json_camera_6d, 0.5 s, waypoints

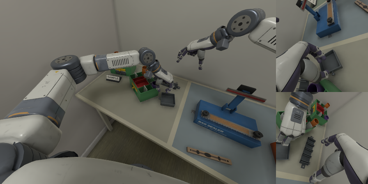R 263 -147 505, 10 56 82, -76 -49 43, 96, tips 15 -10 124, 24 103 125, 6 104 125, -10 40 66, -22 39 60. L 144 -11 566, 3 67 74, -99 -8 11, 28, tips 15 -25 124, 23 -69 126, 6 -68 125, -10 -40 66, -21 -39 59. Base. Head 14 49. Camera 536, 0 -66 -75
{"right": {"position": [0.263, -0.147, 0.505], "rotation": [-0.644, 0.668, -0.374, -0.759, -0.492, 0.427], "gripper": 0.096, "thumb": [0.015, -0.010, 0.124], "index": [0.024, 0.103, 0.125], "middle": [0.006, 0.104, 0.125], "ring": [-0.010, 0.040, 0.066], "little": [-0.022, 0.039, 0.060]}, "left": {"position": [0.144, -0.011, 0.566], "rotation": [-0.133, 0.737, -0.663, -0.991, -0.077, 0.114], "gripper": 0.028, "thumb": [0.015, -0.025, 0.124], "index": [0.023, -0.069, 0.126], "middle": [0.006, -0.068, 0.125], "ring": [-0.010, -0.040, 0.066], "little": [-0.021, -0.039, 0.059]}, "base": [0.000, 0.000, 0.000], "head": [0.240, 0.851]}

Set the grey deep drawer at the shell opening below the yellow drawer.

{"right": {"position": [0.262, -0.147, 0.506], "rotation": [-0.642, 0.671, -0.371, -0.760, -0.491, 0.426], "gripper": 0.095, "thumb": [0.015, -0.010, 0.124], "index": [0.024, 0.103, 0.125], "middle": [0.007, 0.103, 0.125], "ring": [-0.010, 0.040, 0.067], "little": [-0.021, 0.039, 0.060]}, "left": {"position": [0.150, 0.023, 0.605], "rotation": [-0.185, 0.739, -0.648, -0.983, -0.135, 0.126], "gripper": 0.028, "thumb": [0.015, -0.025, 0.124], "index": [0.023, -0.068, 0.126], "middle": [0.006, -0.069, 0.126], "ring": [-0.010, -0.040, 0.066], "little": [-0.021, -0.039, 0.059]}, "base": [0.000, 0.000, 0.000], "head": [0.238, 0.851]}
